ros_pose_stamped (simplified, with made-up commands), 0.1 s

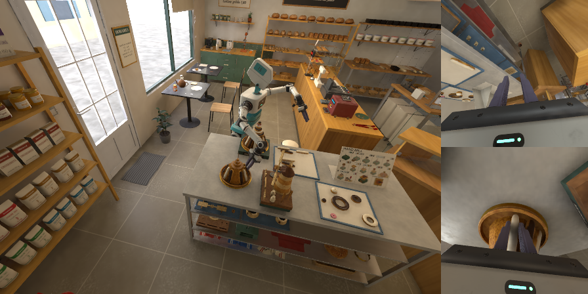R 365 -744 64, -26 -30 -92, 83 -55 -5, 23. L 633 119 221, 63 -7 -78, 10 99 0, 31. Base. Camera 724 -1824 1202, -39 66 -64, 84 54 5
right_pose: {position: {x: 0.3646, y: -0.7436, z: 0.0639}, orientation: {x: 0.861, y: 0.466, z: -0.188, w: 0.072}}
right_gripper: {position: 0.0232}
left_pose: {position: {x: 0.6331, y: 0.1191, z: 0.2214}, orientation: {x: 0.047, y: 0.941, z: -0.018, w: 0.334}}
left_gripper: {position: 0.0311}
base: {forward: 0.0000, left: 0.0000, turn_left: 0.000}

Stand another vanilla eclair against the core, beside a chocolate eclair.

right_pose: {position: {x: 0.3638, y: -0.7442, z: 0.0609}, orientation: {x: 0.861, y: 0.466, z: -0.189, w: 0.071}}
right_gripper: {position: 0.0381}
left_pose: {position: {x: 0.6333, y: 0.1189, z: 0.2214}, orientation: {x: 0.047, y: 0.941, z: -0.018, w: 0.334}}
